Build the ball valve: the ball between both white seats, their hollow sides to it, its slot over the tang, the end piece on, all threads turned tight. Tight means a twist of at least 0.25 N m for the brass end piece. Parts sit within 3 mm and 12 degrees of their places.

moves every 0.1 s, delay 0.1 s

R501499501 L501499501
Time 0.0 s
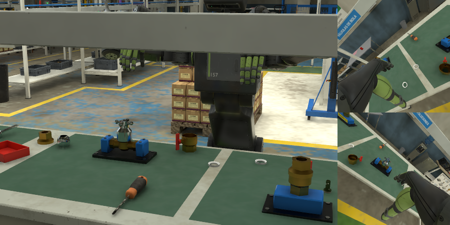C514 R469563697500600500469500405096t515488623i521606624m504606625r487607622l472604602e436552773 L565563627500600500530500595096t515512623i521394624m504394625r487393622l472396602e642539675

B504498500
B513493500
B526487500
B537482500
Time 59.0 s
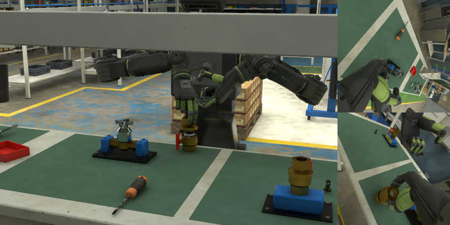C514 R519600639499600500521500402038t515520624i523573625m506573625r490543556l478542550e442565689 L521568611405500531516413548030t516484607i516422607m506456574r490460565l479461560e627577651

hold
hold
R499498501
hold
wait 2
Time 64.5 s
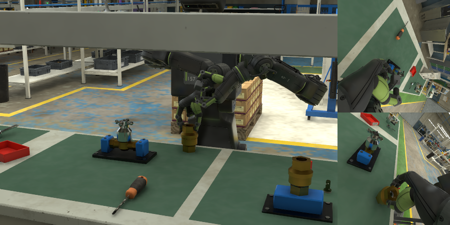C514 R518607637500600500419500559038t515520624i523573625m506573625r490543556l478542550e489545676 L521568611405500531516413548030t516484607i516422607m506456574r490460565l479461560e627577651

R499498502500500499500
hold
L501499500
L511499492498500500500
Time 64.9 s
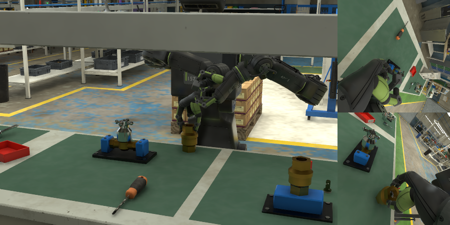C514 R518607637500600500421500561038t515520624i523573625m506573625r490543556l478542550e489545676 L521568611405500531516413548030t516484607i516422607m506456574r490460565l479461560e627577651

L522498483496500499500
L532499476494501499500
R500498502500502500500 L538502473491501499500
R500498502500508500500 L537511482486501498500
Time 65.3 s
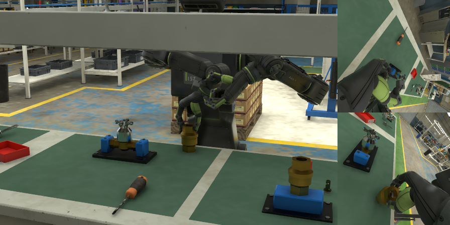C514 R518607637500600500421500561038t515520624i523573625m506573625r490543556l478542550e489545676 L530568604405502531515416552030t516484607i516422607m506456574r490460566l479461560e630577653

R499498502500516500500e507500500 L531521494482501497500
R499498502499526500500 L525530505477501497500
R499498502499533500500e504504499 L522537514474501496500
R499497502500536499500 L520539519473501496500
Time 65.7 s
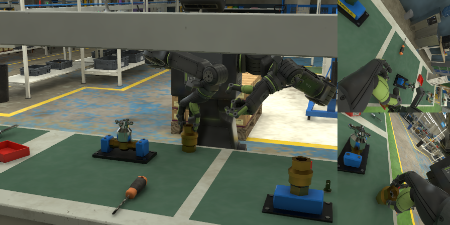C514 R519607637500600499438500578038t515520624i523573625m506573625r490543556l478542550e490546676 L545577599406514530513432572030t516484607i516422607m506456574r490460566l479461560e639580660

R499497502500537500500e491514498 L518537522474502496500
R499498502500537500500e483518498 L514532531475502496500
R498497502500536500500e477520499 L510525540477501497500
R498497503500532500500 L506516542480501497500
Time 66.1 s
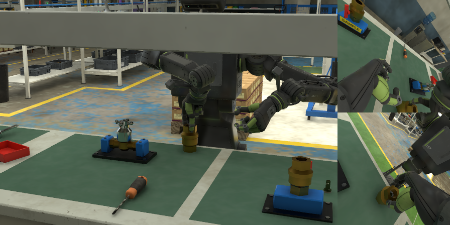C514 R519607638500600500488500599038t515520624i523573625m506573625r490543556l478542550e486551675 L553595609408531523512465593030t516484607i516422607m506456574r490460566l479461560e654581675

R499497503500528500500 L503512541483501498500
R500497502500526500500 L501509538486501498500
R500497502500526500500 L500508532489501499500
R500497502500527500500 L500506525491502499500
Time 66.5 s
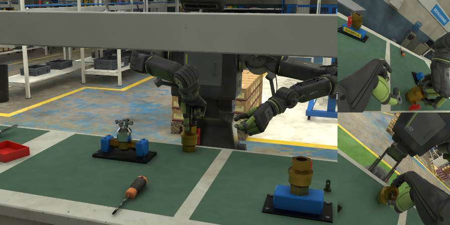C514 R518607638500600500533500594038t515520624i523573625m506573625r490543556l478542550e475554675 L555602626410540515512490599030t516484607i517422607m506456574r490460566l479461560e663571687

R500497502499529499500 L499504519493502499500
R499497502499533499500 L499501511
R499497502500536500500
R500497501501536500500
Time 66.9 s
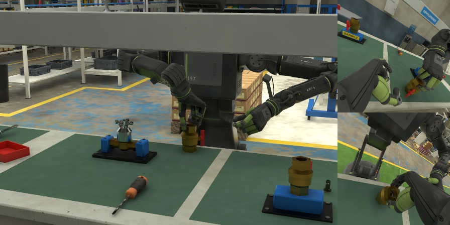C514 R519607638500600500571500571038t515520624i523573625m506573625r490543556l478542550e461554679 L555604633410542512513500599030t516484607i517422607m506456574r490460566l479461560e665569691

R500497502500530500500
R500497502500516500500
hold
hold
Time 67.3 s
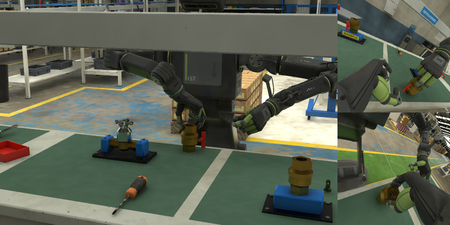C514 R519607638500600501593500536038t515520624i523573625m506573625r490543556l478542550e451552684 L555604633410542512513500599030t516484607i517422607m506456574r490460566l479461560e665569691

R499497501499500500500
hold
hold
hold
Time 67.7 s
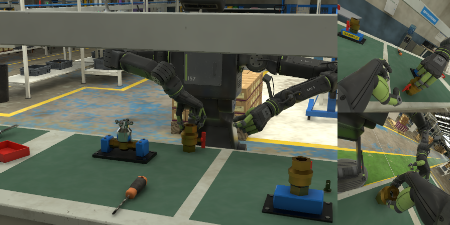C514 R519607638500600500594500535038t515520624i523573625m506573625r490543556l478542550e450552684 L555604633410542512513500599030t516484607i516422607m506456574r490460566l479461560e665569691

Lt500501501i499499502
Lt501504507i498494509
Lt503512514i498484516
Lt499521515i500481514
Lt497522509i501482506
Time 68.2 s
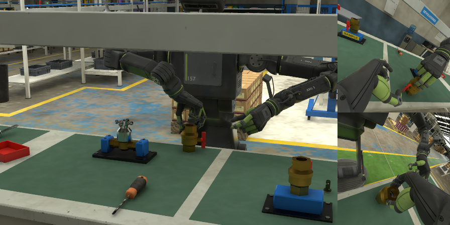C514 R519607638500600500593500536038t515520624i523573625m506573625r490543556l478542550e450552684 L555604633410542512513500599044t518492618i514409621m506456574r490460566l479461560e665569691

Lt498516502i501490501
Lt499507499i500495499
Lt500503499i500498500
hold
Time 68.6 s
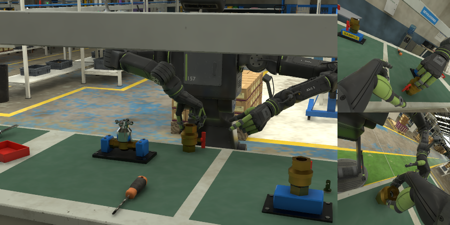C514 R519607638500600500593500536038t515520624i523573625m506573625r490543556l478542550e450552684 L555604633410542512513500599070t515511623i515395624m506456574r490460566l479461560e665569691

Lt500501500
R500498502t502525494i499487497m500488496 Lt500494502i500507502
Rt501510498i499495499m500495498 Lt500482502i500512502
R499498501500499500500t500499500i500501500m500501500 Lt500484501i500515501
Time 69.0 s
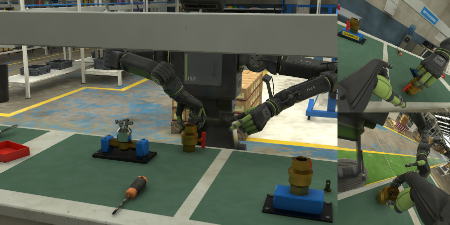C514 R519607638500600500593500536038t515520624i524573625m506573625r490543556l478542550e450552684 L555604633410542512513500599067t515509624i515398625m506456574r490460566l479461560e665569691

R499498501500498500500t500498500i500503500m500503500 Lt500489500i500512500
R500498501500497500500t500496500i500504500m500504500 Lt500491500i500511500
R499499501500487500500t500492500i500508500m500508500r500498503l500499503 Lt500488500i500512500
R499500501500473500500i500506500m500505500r500497504 Lt500488500i500512500
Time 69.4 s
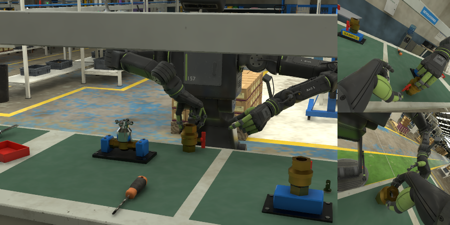C514 R519607638500600500592500540046t515516624i523577626m506577625r490543556l478542550e451552683 L555604633410542512513500599041t515492625i515415625m506456574r490460566l479461560e665569691

R499500501500459500500t500497500i500503500r500498506l501498506 Lt500490500i500512500
R499500501500449500500r500500504l501499503 Lt500492500i500511500
R500499501500444500500r500500503l501498503 Lt500491500i500505500
R500499501500443500500r500500502l501499503 L498499502t500497500i500504500
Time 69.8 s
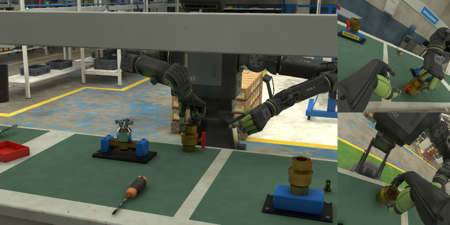C514 R518607638500600500548500588055t515511624i524582626m506581625r490541562l479540556e467555677 L555604633410542512513500599021t515479625i515429626m506456574r490460566l479461560e665569691

R499499501499445500500r500500502e550485496 L490503504500499500500i500501500e496522500
R498499502499447501500r500500502l500500502e542473500 L481507507499498500500t500495499i500508499m500500499l500500499
R497498501499447501500r500500502 L476510508499498500500t500498499i500502499m500500501l501500500
R498499501500445500500l500500501 L474511507500498500500t501492498i501507498m500500499r500500499l500500499
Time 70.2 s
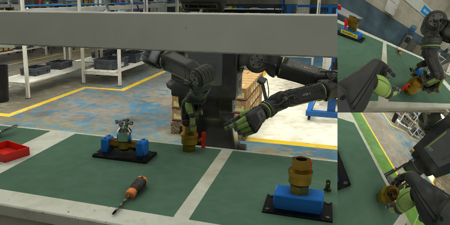C514 R519607638500600499468501595054t515512624i523582626m506581625r490540565l479539559e487548675 L550606635410542510512500599014t515475624i515434625m506456574r490460566l478461559e663578691

R499500501500443500500e499494501 L477509506500498500500t500501500i500497500m500500501r500500501l501500500
R500500501500443500500e486502500 L485505504i499497501
R500499501500444500500e478505500 L493502503l500500501
R501499501500444500500e476502501
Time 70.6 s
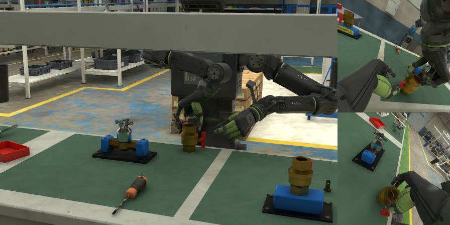C514 R518607638501600500407500537054t515512624i523582626m506581625r490540566l479539559e487545676 L542610636410542509510500600014t515474624i515433625m506457574r491460566l479461559e656595690

R501499501500444500500e471501503
R500499501499444499500e466499505 L500499501
R500499501499444499500
R500499502500443500500t500501500i500499500m500499500
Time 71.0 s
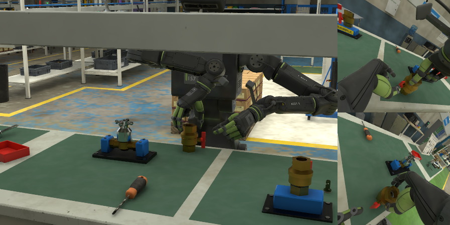C514 R519607637501600500411501454054t515512624i523582626m506581625r490540566l479539559e473545677 L542610636410542509510500600015t515475624i515432625m506457575r491460566l479461560e656595690

R500499503500444500500t500505500i500495500m500495500
R500499503500444499500
R500499502500458499500t500505500i500495500m500495500 L499499501
R499499502499480500500t500504500i500495500m500495500
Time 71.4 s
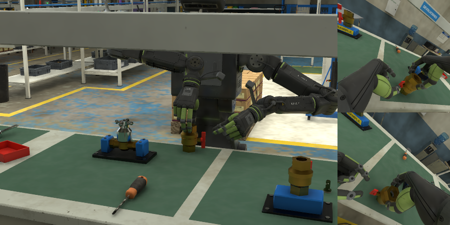C514 R519607638500600501475501403046t515516624i523577626m506577625r490540566l479539559e455542683 L542610636410542509510500600015t515475624i515432625m506457575r491460566l479461560e656595690

R500499501t500504500i500495500m500495500
Rt499504500i500499500m500499500
Rt500506499i500497499m500497499
Rt502518496i499491498m500492497r500500498l500501498
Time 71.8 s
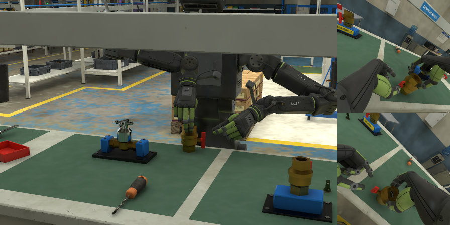C514 R519607638500600500484500401041t515518625i524574626m506574626r490540566l479539559e451542685 L542610636410542509510500600015t515475624i515432625m506457575r491460566l479461560e656595690

Rt503529492i499485496m500486495r500500497l501500497 Lt500499500i500501500
Rt503530491i499484496m499485495l501500497 L495501502t500496499i500504499m500500499r500500499l500500499
Rt503531491i498483496m499484495r500500497l501501497 L489504502t501487497i502513497m500500497r500500497l500500498
Rr500500497l501500498 L485506503500499499500t501495499i501506499m500500499r500500499l500500499
Rl500500498 L483507503t501488497i502512497m500500498r499500498l501500498
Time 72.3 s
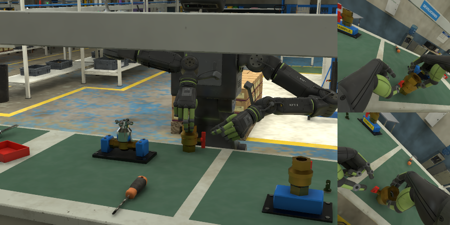C514 R519607638500600500484500401038t515520624i524573625m506573625r490540563l479539556e451543685 L540611636410542509510500600008t515470623i516437624m506457573r491460565l478461559e654598690

Rt504531490r500500497l500500498 L485506503t500502501i500499501m500500502r499500501l500500501
L489504503t499506502i498493502r500500502
R500498501500500500500r500501497l500501498 L494501502r500500502
L497500501i499494501
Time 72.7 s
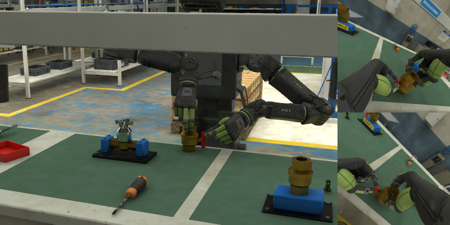C514 R519607638500600500484500401038t515520624i523573625m506573625r490540559l479540553e451543685 L534614637410543508509500600003t516466623i516441624m506457574r490460565l478461559e648606689

hold
Rr499501498l500501499 Lt500498500i500501500l501500500
Lt500494500i500505500
Lt500495500
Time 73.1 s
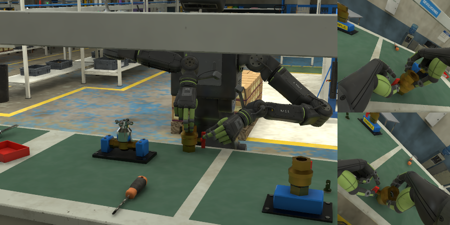C514 R519607638500600500484500401038t515520624i523573625m506573625r490541557l479541552e451542685 L533615637410543508509500600010t515471624i515435625m506456574r490460566l478461560e647607689

Rr500502499l500501499 Lt500496500i500505500
Lt500496500i501505500
R499499502 Li501505500
Lt500496500i501505500
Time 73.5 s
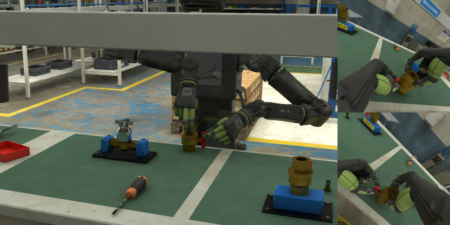C514 R519607638500600500484500401038t515520624i523573625m506573625r490543556l478542551e451542685 L533615637410543508509500600001t515465624i516441626m506457574r490460566l479461560e647607689

Lt500496500i500505500
Lt500500499i500505500
Lt501487495i502514494m500500498r500500499l500500499
Lt503475488i505525486m500500497r500500497l500500497
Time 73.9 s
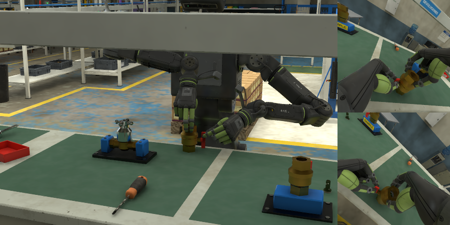C514 R519607638500600500484500401038t515520624i523573625m506573625r490543556l478542551e451543685 L533615637410543508509500600000t515463625i516445626m506457574r490460566l479461560e647607689

Lt504467483i507532480m500500497
Li507530481m500500497r500500497
Lt504469484m500500497r500500497l501499498
Lm500500497l501499498
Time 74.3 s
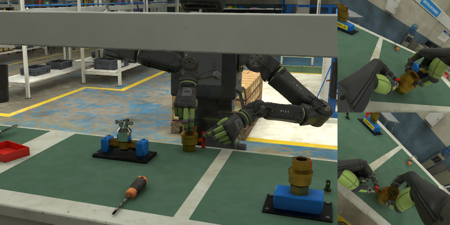C514 R519607638500600500484500401038t516520624i523573625m506573625r490543556l478542551e451542685 L533615637410543508509500600000t515460623i516447625m506456570r490460563l479461557e647607689

Li507531482m500500497r500500497l501499498
Lm500500497l500500498
Lm500500497r500499497l500500498
R499498501500509500500
R499499500500524500500 Lt504470485m500500497r500499498l500499498
R499499500500539500500
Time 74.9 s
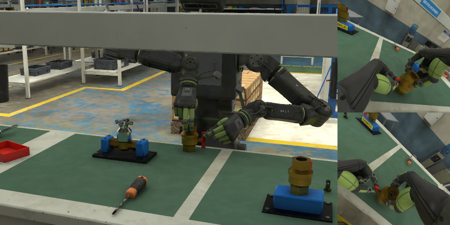C514 R519607638500600500478500402038t516520624i523573625m506573625r490543556l478542551e452542685 L533615637410543508509500600000t515460623i516447625m506456566r490459558l479460553e647607689

R499499500500550500500
R499499500500556501500 Li507532481m500499499r500499499l500499499
R499499500501557501500
R498498501500557501500
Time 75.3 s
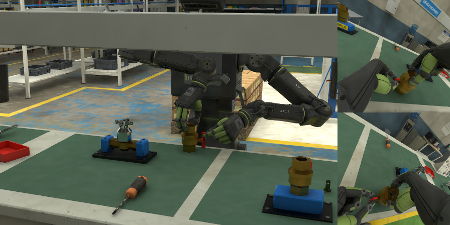C514 R519607637501600500420501439038t515520624i523573625m506573625r490543556l478542551e468544678 L533615637410543508509500600000t515460623i516446625m506456563r490459557l478459552e647607689

R498499501500558501500e535508494 Lr499499499
R498499501500557500500e535495497
R498499502500558500500e531491500
R498499502500558500500e527496499
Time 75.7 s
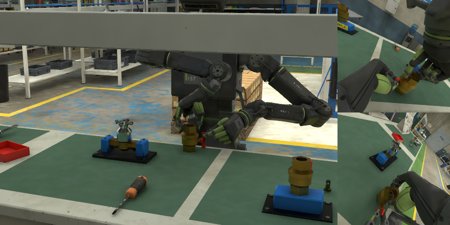C514 R519607638500600500402500521038t515520624i523573625m506573625r490543556l478542551e484546675 L533615637410543508509500600000t515460623i516446625m506455563r490457556l478458551e647607689

R499498501500557500500e519501500
R499498501500557500500
R499498501500557500500
R499498502500557500500e473523497
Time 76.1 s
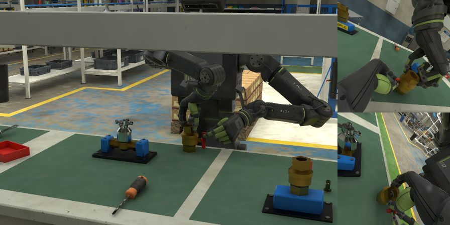C514 R519607638500600500454500589038t515520624i523573625m506573625r490543556l478542551e490547675 L533615637410543508509500600000t515460623i516446625m506455563r490457556l478458551e647607689

R499499502500558500500
R498498502500558500500
R499498502500558500500
R500498502500558499500 L500499502
